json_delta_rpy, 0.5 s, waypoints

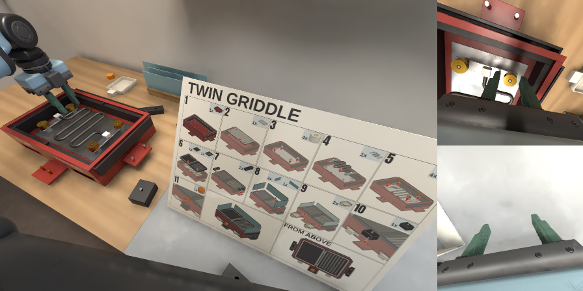R 282 -462 114, 1 0 -100, -26 -97 0, 80. L 571 568 77, 0 0 -100, 99 -16 0, 37. Base. Head 10 50. Camera 199 13 428, 63 11 -77, 17 -98 0

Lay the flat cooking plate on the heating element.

{"left": {"position": {"x": -4.3, "y": -14.8, "z": 43.5}, "rotation": {"roll": -0.3, "pitch": 0.1, "yaw": 0.0}, "grip": 0.24}, "base": {"forward": 0.0, "left": -0.1, "turn_left": 0.0}}
